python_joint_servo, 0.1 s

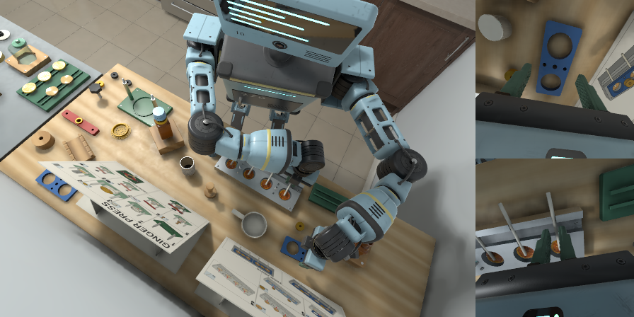R joints 123 -11 -93 87 -87 87 -64, 383 146 51, 1 -1 -100, 32 95 -1, 15. L joints 119 33 -90 76 90 -90 -62, 611 219 51, 0 1 -100, 97 -26 0, 76. Torso joints 371. Base. Camera 752 -49 888, -45 -1 -89, -19 98 8
right.servo_j([2.139, -0.188, -1.626, 1.515, -1.521, 1.518, -1.120])
right.gripper.move(0.015)
left.servo_j([2.082, 0.572, -1.569, 1.327, 1.564, -1.573, -1.074])
left.gripper.move(0.076)
torso.move(0.371)
base.move(0.000, 0.000, 0.000)

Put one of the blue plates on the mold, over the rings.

right.servo_j([2.184, -0.114, -1.571, 1.620, -1.483, 1.563, -1.305])
right.gripper.move(0.055)
left.servo_j([2.080, 0.571, -1.570, 1.329, 1.562, -1.570, -1.073])
